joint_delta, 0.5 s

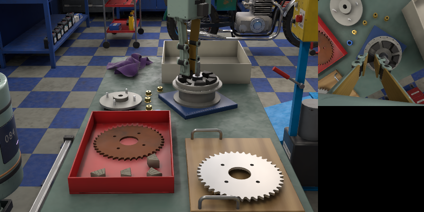R joints -15 32 116 -1 33 56, 679 175 145, 0 -1 -100, 64 77 0, 22. Torso joints 158. Camera 635 -1069 561, -4 91 -41, 100 4 -1

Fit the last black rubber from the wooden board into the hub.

R501505504506490494492
